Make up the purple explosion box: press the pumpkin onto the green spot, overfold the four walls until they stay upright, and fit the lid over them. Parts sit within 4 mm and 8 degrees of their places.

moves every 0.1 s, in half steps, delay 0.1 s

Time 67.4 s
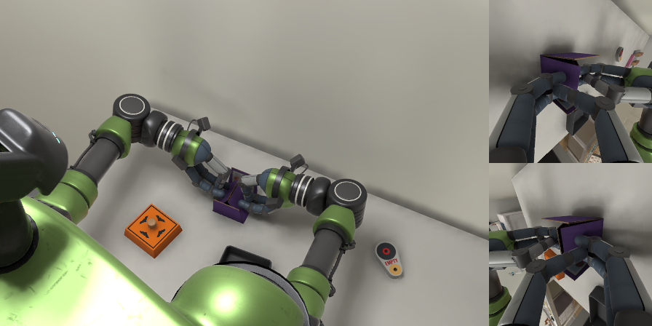C557 R509851460436571529564571470000t500514631i512515647m488515646e522797364 L500851464564571469564429470000t500486630i512485647m488485646e421799411

R501496499i500499500m500499500 L512508492
Rm500499500 L512510492
Ri500498499m500499500 L510510493i500502500
L507508493
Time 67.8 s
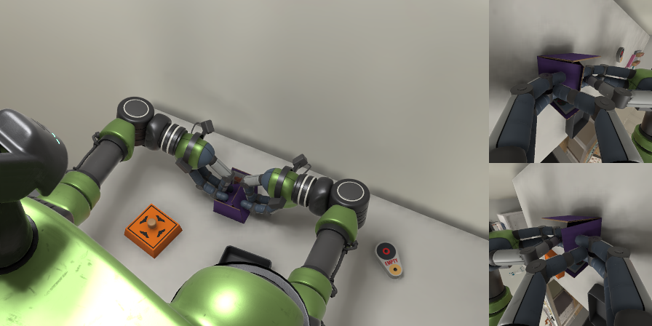C557 R510851460436571529564571470000t500514631i512516647m488515647e522797364 L502852464564571470564429470000t500486631i512485647m488484647e422798411

Ri500496498 Li500503500m500502500
Rm500498499 Lm500503499
Ri500497499m500497499 Li500504499
Ri500499500m500496499 Lm500503499
Rm500495499 Li500504499m500501500
Ri500500501
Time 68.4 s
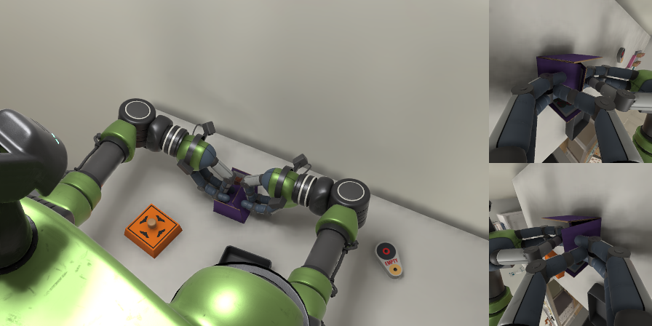C557 R510851460436571529564570470000t500514631i512515646m488515647e522797364 L503853463564571470564429470000t500486631i512486646m488485647e422798411

Rm500494499
Ri500500502m500493499 Li500502499
Rm500493498
Rm500492497 Li500501500
Ri500500501m500497498 Li500501500m500502500
Ri500500499m500500499 Li500499500
R496502498m500501500 L503502494
R497502497i500501498m500501500 L506502495
